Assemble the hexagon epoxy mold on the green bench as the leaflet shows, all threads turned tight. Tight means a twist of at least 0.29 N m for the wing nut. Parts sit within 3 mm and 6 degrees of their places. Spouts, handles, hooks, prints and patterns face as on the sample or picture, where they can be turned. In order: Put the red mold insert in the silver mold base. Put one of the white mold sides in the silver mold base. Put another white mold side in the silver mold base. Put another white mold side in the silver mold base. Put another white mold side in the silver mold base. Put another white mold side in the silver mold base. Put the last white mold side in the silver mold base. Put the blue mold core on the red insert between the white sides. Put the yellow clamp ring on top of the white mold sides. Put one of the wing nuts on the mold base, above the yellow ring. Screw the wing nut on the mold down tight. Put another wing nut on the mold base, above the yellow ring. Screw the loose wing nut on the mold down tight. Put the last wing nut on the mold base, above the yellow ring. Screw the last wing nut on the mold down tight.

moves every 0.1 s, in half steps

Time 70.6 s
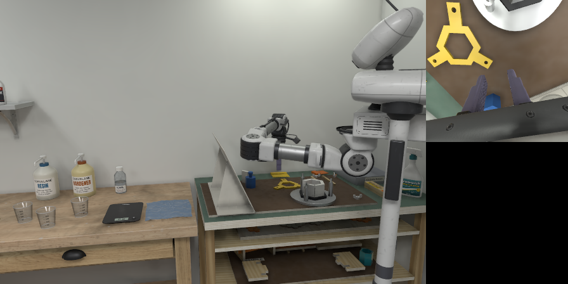C511 R573608638500600499481499402035e535563557

R399512593502542501500e515506546
R400512594502542501500e520500550
R399514591502542501500e524504559
R402514590502542501500e531502569
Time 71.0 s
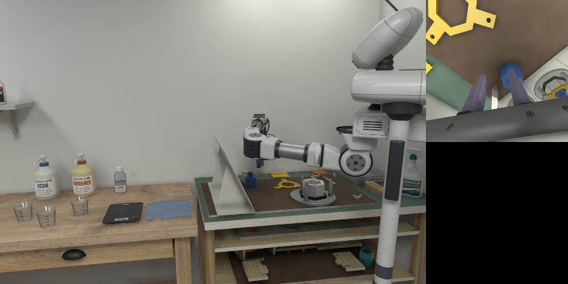C511 R553609657501600499454500411035e539564567

R408516586502540501500e536498567
R425522570501532503500
R443526552501524503500
R466532532501514503500
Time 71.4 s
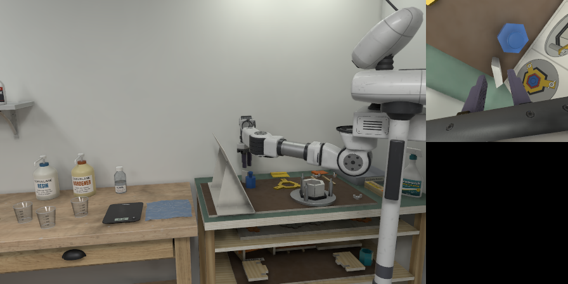C511 R540613668501600499438500422035e546564579

R485534517502508501500
R496524507
hold
hold
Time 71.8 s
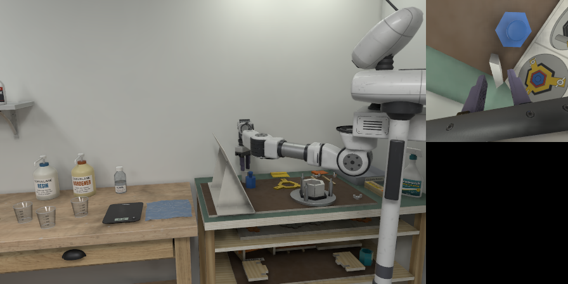C511 R538617671501600499435500424035e547567582

R500500500
hold
R500506500502500501491
R500518500
R500528500502500501500
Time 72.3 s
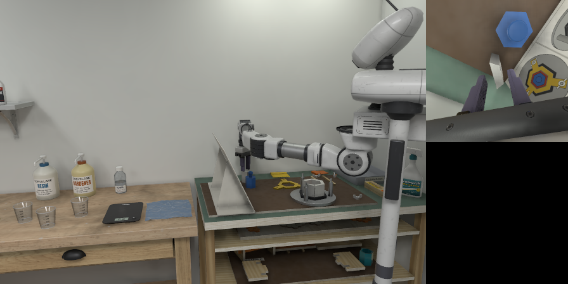C511 R538619671500600500435500424035e547567581

R499532502
R499526502
R500514500
hold
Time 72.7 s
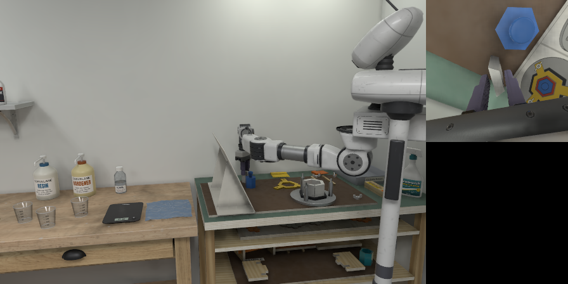C511 R538624671500600501435501424026e546570581

hold
R500500500500500500485
hold
hold
hold
